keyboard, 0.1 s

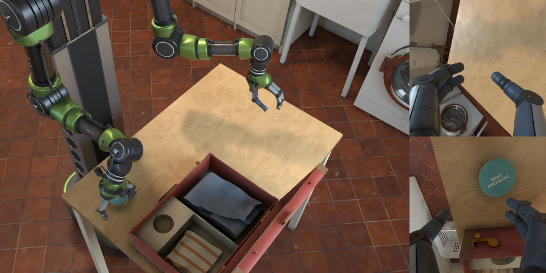R -224 1246 688, 0 100 0, 63 0 78, 91, tips 0 -55 146, 12 54 147, -12 54 147. L 308 1206 1103, 50 76 -41, -73 63 27, 45, tips 0 32 146, 12 -30 147, -12 -30 147. Base. Camera 1323, 4 79 62, 100 -5 0

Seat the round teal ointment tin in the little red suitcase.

R> a1 f1 w6
